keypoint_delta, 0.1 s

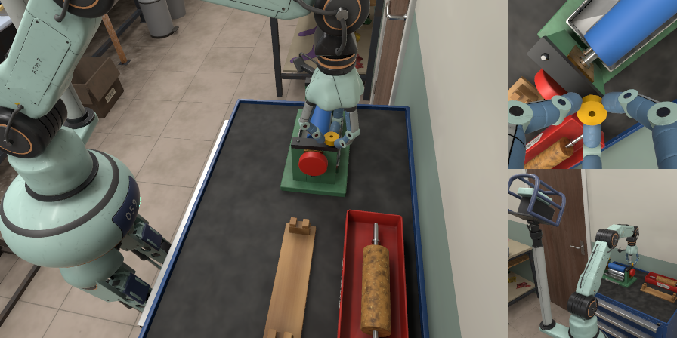R 93 465 494, 0 100 -1, 100 0 9, 22, tips 0 -20 145, 16 9 146, -17 9 146. Base. Camera 1572, -9 74 67, 99 12 0

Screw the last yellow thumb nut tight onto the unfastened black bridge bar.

R500502499517500517483500487t500508496i486495493m513492493 B500500500
